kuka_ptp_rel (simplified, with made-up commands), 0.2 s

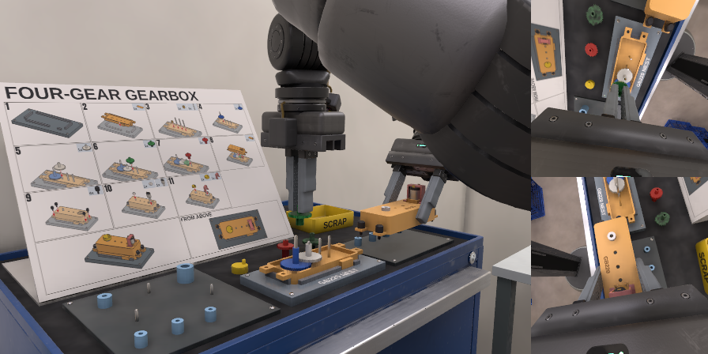R joints 97 16 -89 92 -62 26 63, 495 32 69, -22 53 -82, 92 39 0, 53. L joints 131 31 -120 121 -67 26 109, 452 229 104, 0 0 -100, -92 -39 0, 7. Torso joints 717. Camera -103 466 229, 94 -32 -15, -32 -95 0

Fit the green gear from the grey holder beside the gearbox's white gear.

R: PTP_REL {A1 0.00, A2 -0.12, A3 -0.03, A4 -0.08, A5 -0.01, A6 -0.03, A7 0.02}
R: GRIP(44.2)
L: PTP_REL {A1 -1.44, A2 -2.32, A3 0.79, A4 -0.15, A5 1.06, A6 -0.98, A7 2.57}
L: GRIP(0.0)
